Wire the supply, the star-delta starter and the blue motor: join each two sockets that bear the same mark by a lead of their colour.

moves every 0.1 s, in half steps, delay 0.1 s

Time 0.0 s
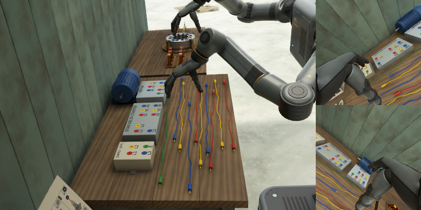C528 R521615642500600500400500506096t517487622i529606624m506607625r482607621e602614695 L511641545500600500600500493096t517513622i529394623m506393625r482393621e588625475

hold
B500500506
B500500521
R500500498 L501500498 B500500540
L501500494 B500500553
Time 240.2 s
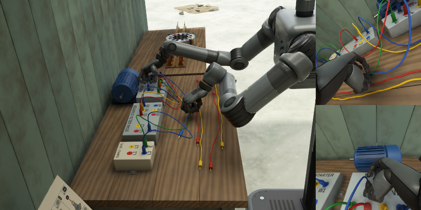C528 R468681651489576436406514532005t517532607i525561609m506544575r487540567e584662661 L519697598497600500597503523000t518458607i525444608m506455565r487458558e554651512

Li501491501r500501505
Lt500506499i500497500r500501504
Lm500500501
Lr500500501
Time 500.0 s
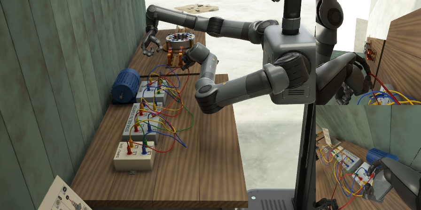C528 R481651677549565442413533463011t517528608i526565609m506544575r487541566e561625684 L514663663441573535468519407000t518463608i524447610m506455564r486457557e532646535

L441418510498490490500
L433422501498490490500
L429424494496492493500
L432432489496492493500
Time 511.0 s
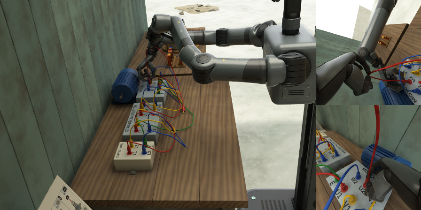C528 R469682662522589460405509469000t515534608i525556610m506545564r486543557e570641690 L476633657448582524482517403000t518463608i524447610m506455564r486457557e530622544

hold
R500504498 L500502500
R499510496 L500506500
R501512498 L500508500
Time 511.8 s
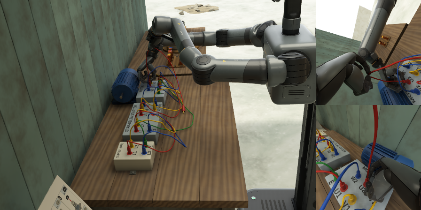C528 R469684662521589460405509469000t516534608i525556610m506545564r486543557e570642689 L477635657448582524482517403000t518463608i524447610m506455564r486457557e530623544

L498502500
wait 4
L498502500
hold
hold
hold
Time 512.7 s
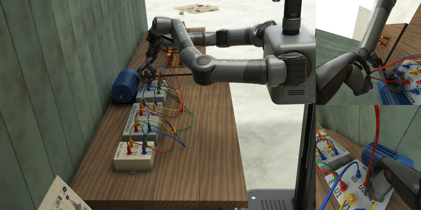C528 R469684662521589460405509469000t515534608i525556610m506545564r486543557e570642689 L477636657448582524482517403000t518463608i524447610m506455564r486457557e530623544

R500514498
R500518498e498498500
R500522498
R500520498
R501520498
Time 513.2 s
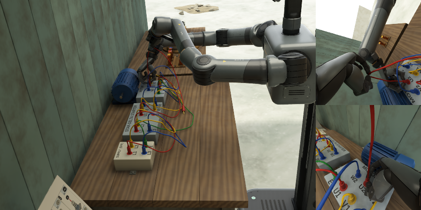C528 R469686662521589460405509470000t515534608i525556610m506545564r486543557e570642689 L477636657448582524482517403000t518463608i524447610m506455564r486457557e530623544

hold
hold
R500510500
R500500500
R500496500
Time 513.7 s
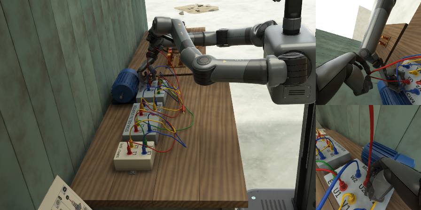C528 R469686662521589460405509470000t515534608i525556610m506545564r486543557e570642689 L477636657448582524481517403000t518463608i524447610m506455564r486457557e530623544

R500494500
hold
hold
Rt506526483i498475480
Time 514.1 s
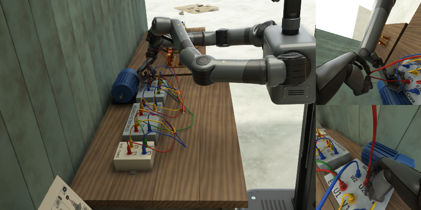C528 R469685662522589460405510470000t515534608i525556610m506545564r486543557e570642689 L476636657448582524482517403000t518463608i524447610m506455564r486457557e530623544

hold
R500492500
R500492500
Rt508527483i498474479
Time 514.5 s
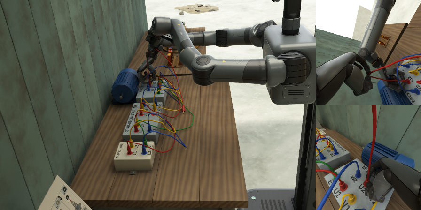C528 R469685662522589460405510470000t514534608i525555611m506545564r486543557e570642689 L476636657448582524482517403000t518463608i524447610m506455564r486457557e530623544

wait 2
R500496500t508528482i498474477
Rt507524485i498478481m500500501r500500501
R500498500t505511493i499491491m500499505r500499505
Rt504498498i501505496m500499507r500500507
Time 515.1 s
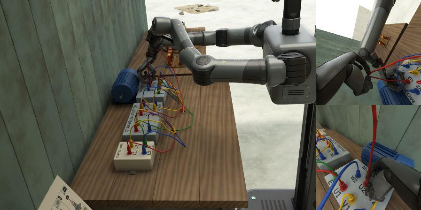C528 R469685662522589460405509470000t514535609i525555612m506545564r486543557e570642689 L476636657448582524482517403000t518463608i524447610m506455564r486457557e530623544

Rt504494498i501509497m500500506r500497507
Rt503494499i501509499m500500506r500498506
Rt502494500m500500505
Rt500498500i500502500
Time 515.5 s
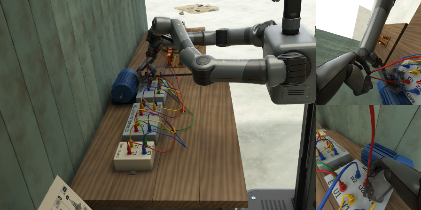C528 R469684662521589460405509470007t518530607i525563608m506544571r487540565e570641689 L476636657448582524482517403000t518463608i524447610m506455564r486457557e530623544

Rt499500500i500499500
Ri500499500
hold
hold
hold
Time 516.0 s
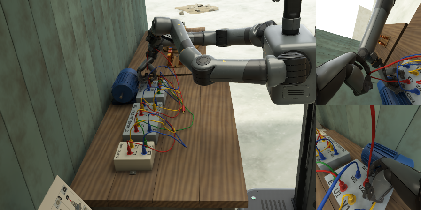C528 R469685662522589460405509469009t517528607i525564609m506544575r487540567e570642689 L476636657448582524482517403000t518463608i524447610m506455564r486457557e530623544

R500504500 L500500500
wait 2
Rt500501500
hold
R500498500 L501500498
R500490500 L506500492498502500500
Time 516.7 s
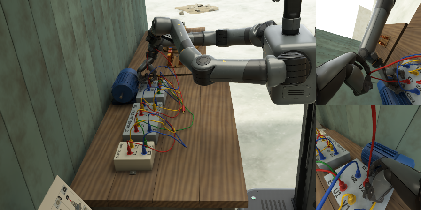C528 R469685662522589460405509469009t517529607i525564609m506544575r487540567e570642689 L476636657448582524482517403000t518463608i524447610m506455564r486457557e530623544

R499482502 L513500485498504500500
R497480505 L517504477500506500500
R497480505 L523510476502508500500e493510461
R497480505 L527514475502512501500e493516461
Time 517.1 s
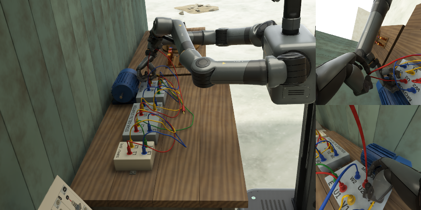C528 R469682663522589460405509469009t517529607i525564609m506544575r487540567e570641689 L479636654448582525479516404000t518463608i524447610m506455564r486457557e529625540

R496474509 L532518478501514504500e496522464
R495462515 L535524482501516504500e499524461
R497450521 L539528483503518503500
R502444526 L540532485503518505500
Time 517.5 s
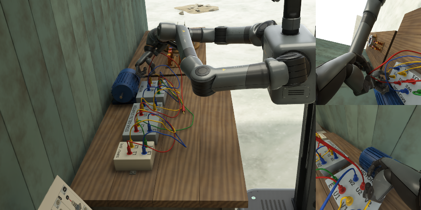C528 R468676665522589460405509469009t517529607i525564609m506544575r487540567e569638689 L486640650449580532469517407000t518463608i524447610m506455564r486457557e528629531

R512444532 L538534487503518505500
R524446540 L537536491503518505500
R534448548 L534536494506518507500
R542454550 L530538495506518507500
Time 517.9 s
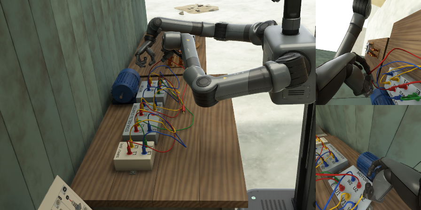C528 R470664672522589460405509470009t517529607i525564609m506544575r487540567e570633691 L494648647451577541455518412000t518463608i524447610m506455564r486457557e529636524

R546460549 L524536497506518507500
R548466546 L518532498506516507500
R543474541e534480521 L516526498505514505500
R534480533 L512520499505512503500
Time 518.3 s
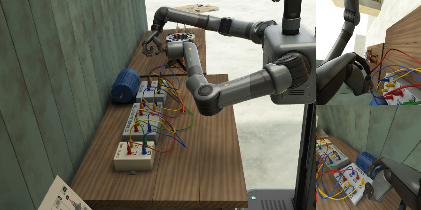C528 R480655683521589460405509470009t517529607i525564609m506544575r487540567e578629697 L500655647453572551443519420000t518463608i524447610m506455564r486457557e530642520

R526486523 L508516500503508503500
R515492513 L504510499502504501500
R507498504 L502504500
R502500501
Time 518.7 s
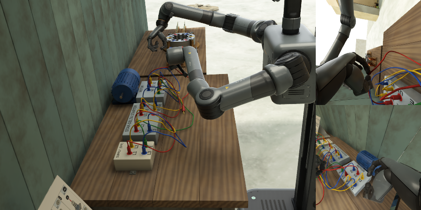C528 R486651688521589460405509470009t517529607i525564609m506544575r487540567e583627699 L502659647454569556438520424000t517463608i524447610m506455564r486457557e531644519

hold
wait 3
L502500500
hold
L502500500
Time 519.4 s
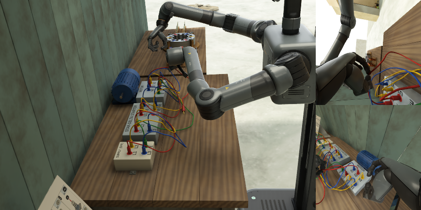C528 R486652688522589460405509469009t517529607i525564609m506544575r487540567e583626699 L502659647455569556438520424000t517463608i524447610m506455564r486457557e531645519

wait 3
Lt500497498i500502498m500501502r500501501
Lt500504499i501494499m500501505r500501505
Lt499512501i501486499m500501508r500502507
Lt500514501i501485500m500501508r500502508
Li501489500m500500506r500501505
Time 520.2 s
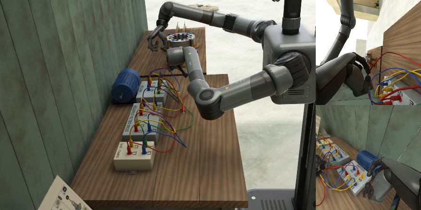C528 R486652688522589460405509469009t517529607i525564609m506544575r487540567e583627699 L502659647455569556438520424001t517467607i525441609m506456569r487459561e531645518

Lt500504499i500496500
Lt500501499r500500501
hold
hold
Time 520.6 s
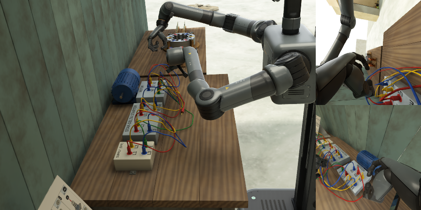C528 R486652688522589460405509469009t517529607i525564609m506544575r487540567e583627699 L502659647455569556438520424016t517476608i526431609m506456575r487460566e531645518

hold
L500498498
hold
hold
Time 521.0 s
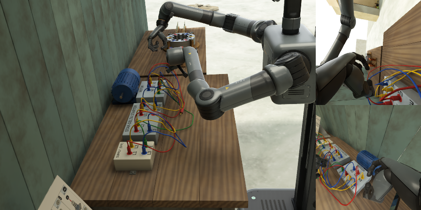C528 R486652689522589460405509469009t517529607i525564609m506544575r487540567e583627699 L502659647455569556438520424016t517476607i526431609m506456575r487460567e531645518

hold
L502496500
L502494500
L500486500
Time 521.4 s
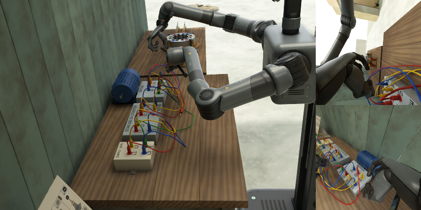C528 R486652689522589460405509469009t517529607i525564609m506544575r487540567e583627699 L502659646455569556438520424016t517476607i526431609m506456575r487460567e531645518

L500478500
L500468500
L500460500
L501470494
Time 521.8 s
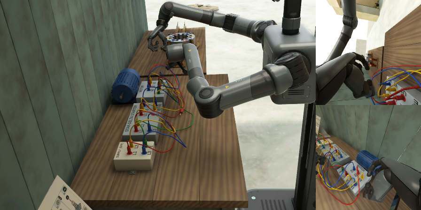C528 R486652688522589460405509469009t517529607i525564609m506544575r487540567e583627699 L502654646454569556438520424016t517476607i526431609m506456575r487460567e530642519

L502486481500498500500
L503494460500484500500
L508494439500468502500
L513496413501458504500
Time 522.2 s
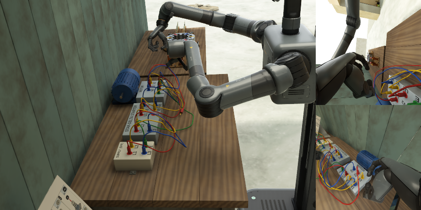C528 R486652689522589460405509469009t517529607i525564609m506544575r487540567e583627699 L502650642452569553442520421016t517476607i526431609m506456575r487460567e531641514

L516498392501452504500
L516500375500450502500
L514500365501448504500
L512508368499448504500
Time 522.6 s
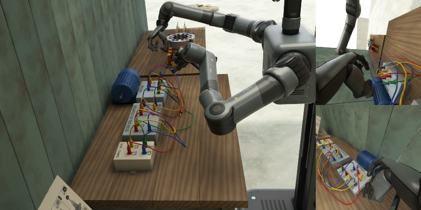C528 R486652688522589460405509469009t517529607i525564609m506544575r487540567e583627699 L504649618435568534472520406016t517476607i526431609m506456575r487460567e538649496

L512514376499448502500
L511516405499454504500e562582485
L508516439499462504500e576654562
L503518452499466502500e590666606
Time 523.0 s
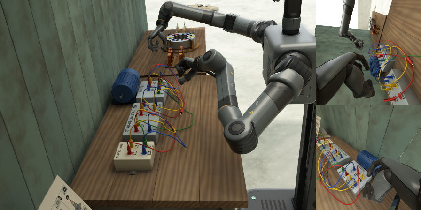C528 R486651688522589460405509469009t517529607i525564609m506544575r487540567e583627699 L507651590424565506510521403016t517476607i526431609m506456575r487460567e557671488

L501516459498466500500e574610589
L501514469498466500500e537548551
L501510479498474500500
L500506492498488500500
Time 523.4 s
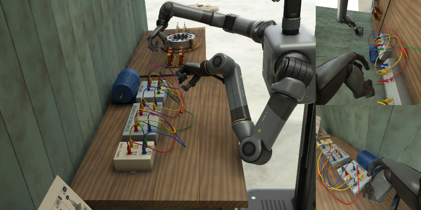C528 R486651689522589460405509469009t517529607i525564609m506544575r487540567e583627699 L507654582424564490531522407016t517476607i526431609m506456575r487460567e567685500

hold
hold
hold
R508496498506504501500i500499500 L492500502501488494500t500495500i499505500
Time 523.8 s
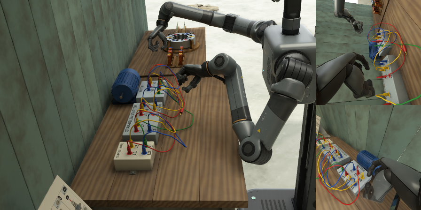C528 R486652689522589460405509469009t517529607i525564609m506544575r487540567e583627699 L507655581425564485536521409016t517476607i526431609m506456575r487460567e567685501

R516492496511506504500t501505498i500495498m500500498r500500498 L485498506503474485500
R527488494516510507500t500501499i500498499m500499500r500500499 L476496512507460478500i499505500
R539484489521512510500t501506498i500494498m500500498r500500498 L467496516512452473500i499505500
R551486480523514509500t499498501i500502501m500500501r500500501 L456496521516448472500t500499500i499505500e448470584
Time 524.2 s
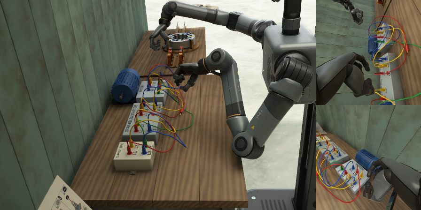C528 R489650688518592466404509475004t518532606i525561607m506544574r487540566e590624702 L504655581436572474554519418010t517472608i526436609m506456575r487460567e561685511

R561490469523514509500 L445496521518448473500t500498500i500503500e437450558
R563494461523514509500i500504502 L441496520521448477500t500497500e434438536
R561498455520514508500t500498501 L439498518524448478500t500497500e440436524
R552510451520514508500 L444500515526448482500t500501500i500501500e451440518
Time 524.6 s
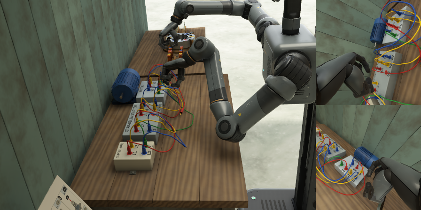C528 R501648683508598482401505487006t517530607i525562608m506544575r487540567e610610704 L494655586465587466584514448005t517470608i525440609m506456575r487460567e548675526

R540522452522514507500 L450504514529448485500t501498498i500504498m500500499r500500499e467454518
R527544457522514507500 L459518510532448488500t500500499i500501500m500499500r500499500e482474512
R516564461522512507500 L473534506531450493500t501496499i500503499m500500499r500500499e494492501
R507588468523512509500 L484556502526458496500t499499501i500498501m500500501r500500501e506510490
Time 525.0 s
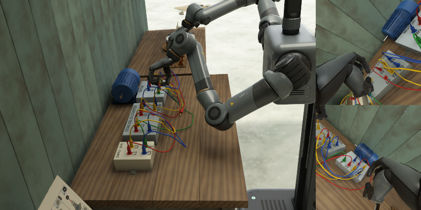C528 R510653673501600499400501499007t517530608i525563609m506544575r487540567e621593698 L484656589489597477599508488002t518468606i525442608m506456574r487460566e541665530

R500602473521514510500 L492574500520468497500e520530487
R498610482516512509500e466628541 L498590499510484500500e529540483
R496606491512508507500e473620525 L500592500502496501500e530538479
R499590494507504504500 L501580498
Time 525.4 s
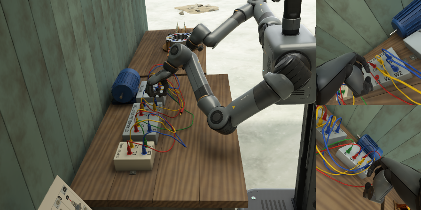C528 R511675668496599514400495508007t517530608i525563609m506544575r487540567e615611704 L482672590496599489599506513002t517467607i525441609m506456575r487460567e544670527

R501570498 L501562498
R500548500 L501542498
R500528500 L501526498e515516501
R500514502 L501514494
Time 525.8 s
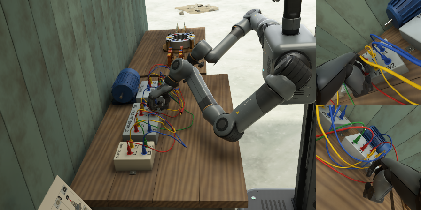C528 R511691667495598517401493509007t517530608i525563609m506544575r487540567e612627706 L482686590495599489599506513002t517467607i525441609m506456575r487460567e548675524

L498504484
L498500472
R500498498 L497498462
L496498456m500500499
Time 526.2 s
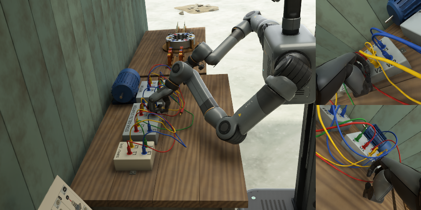C528 R511693667495598517401493509007t517530608i525563609m506544575r487540567e612628706 L482688587495599489599506513002t517467607i525441609m506456575r487460567e550677522

L495498452
L495498454
L498498457
L499498469
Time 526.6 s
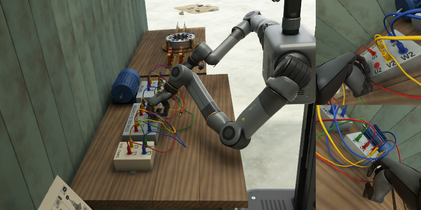C528 R511693667495598517401493509007t517530608i525563609m506544575r487540567e612628706 L480688577495599489599506513002t517467607i525440609m506456575r487460567e553678515

L501496479m500500501
L504490493
L507480503
L511462512
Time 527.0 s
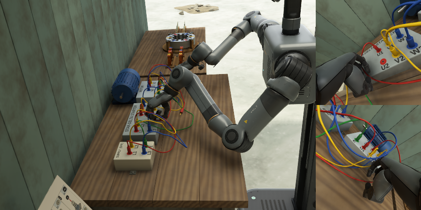C528 R511693667495598517401493509007t517530608i525563609m506544575r487540567e612628706 L481687572495599489599506513002t517467607i525441609m506456575r487460567e554679512

L518444514
L521426511e474478520
L520416508e463462507
L518422500502500500500e439414451
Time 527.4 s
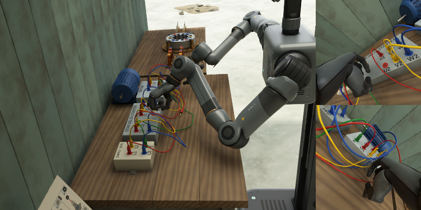C528 R511693667495598517401493509007t517530608i525563609m506544575r487540567e612628706 L484675574495599489599506513002t517467607i525441609m506456575r487460567e550676516

L516436488e434380413
L512452481500498498500e457400430
L507468484e481442463
L502482491e492472483
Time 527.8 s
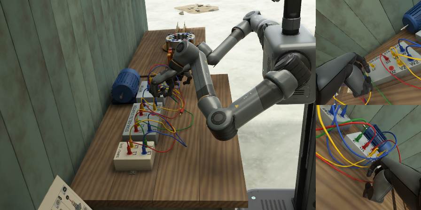C528 R511693667494598517401493509007t517530608i525563609m506544575r487540567e612628706 L488661573495599489599507514002t517467607i525441609m506456575r487460567e539656503

L501492498
hold
hold
R500500500
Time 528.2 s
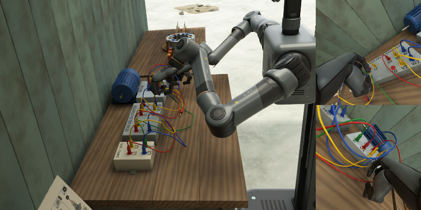C528 R511693667495598517401493509007t517530608i525563609m506544575r487540567e612628706 L488658572496599489599506514002t517467607i525441609m506456575r487460567e538653501

R497512497
R494522493
R494528493
R496530493
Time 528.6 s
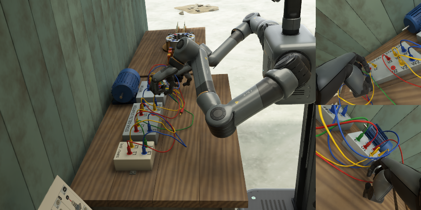C528 R510695666495598517401493509007t517530608i525563609m506544575r487540567e611632706 L488658572496599490599506514002t517467607i525441609m506456575r487460567e538653501

R497528495
R499524496
R500518498
R500512500
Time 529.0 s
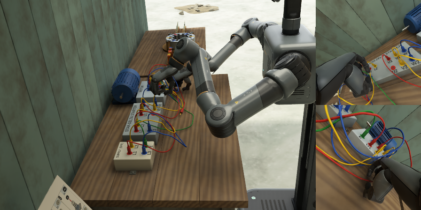C528 R509701665495598517401493509008t517530608i525563609m506544575r487540567e610638705 L488658572496599490599506514002t517467607i525441609m506456575r487460567e538653501

hold
hold
hold
hold
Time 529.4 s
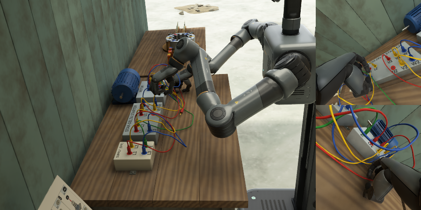C528 R509703665494598517401493509008t517530608i525563609m506544575r487540567e610639705 L488658572496599490599506514002t517467607i525441609m506456575r487460567e538653501

hold
hold
hold
hold
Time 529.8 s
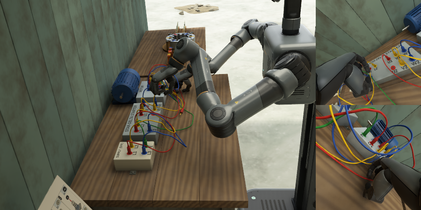C528 R509703665494598517401493509008t517530608i525563609m506544575r487540567e610639705 L488658572496599490599506514002t517467607i525441609m506456575r487460567e538653501

hold
Rt500505500i500496500
Rt500506500i499495500
Ri499495500
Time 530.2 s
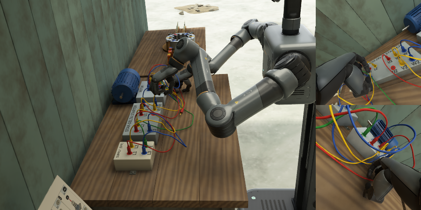C528 R509703665494598517401493509006t517530608i525562609m506544575r487540567e610639705 L488658572496599490599506514002t517467607i525441609m506456575r487460567e538653501

Rt500503500i499495500
Rt500502500i499495500
Rt500502500i499495500
Rt500503500i500495500
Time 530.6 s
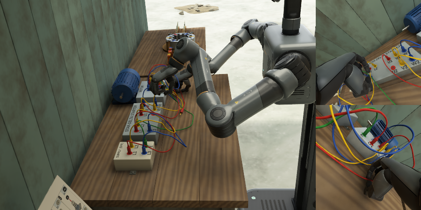C528 R509703665494598517401493509000t517536608i525555609m506544575r487540567e610639705 L488658572496599490599506514002t517467607i525441609m506456575r487460567e538653501

Rt500504500i500495499
Rt500505499i500494498
Rt500503499i500497498
Rt500504497i499495497r500500499
Rt501506496i500493495m500500497r500500497
Rt501506497i500494496
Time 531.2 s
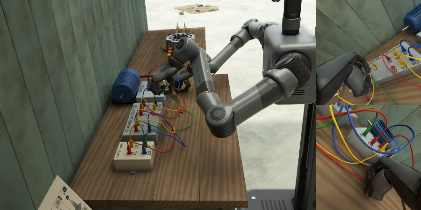C528 R509703665494598517401493509000t517537608i524552610m506544575r487540566e610639705 L488658572496599490599506514002t517467607i525441609m506456575r487460567e538653501

Rm500500497r500500497
Rm500500497r500500497
R500498500m500500497r500500497
Rm500500497r500500497
Ri499493496m500500497r500500497
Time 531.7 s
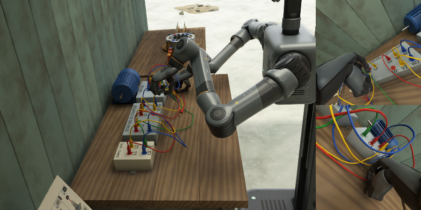C528 R509703665495598517401493509000t518537608i524552609m506544570r487540562e610639705 L488658572496599490599506514002t517467607i525441609m506456575r487460567e538653501

Rm500500497
Rt501507497m500500497r500501498
Rm500500497r500501498
hold
